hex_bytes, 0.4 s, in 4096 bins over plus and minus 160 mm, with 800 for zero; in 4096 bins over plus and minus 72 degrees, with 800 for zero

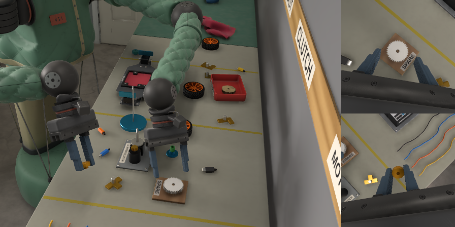R -178 656 706, 29 84 -47, -62 -20 -75, 24. L 34 746 787, 18 83 -53, -95 0 -32, 73. Camera 1646, 3 58 82, 100 -4 0

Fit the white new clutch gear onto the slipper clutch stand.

7FF801801800800800D278047FB8248057FA7FF557
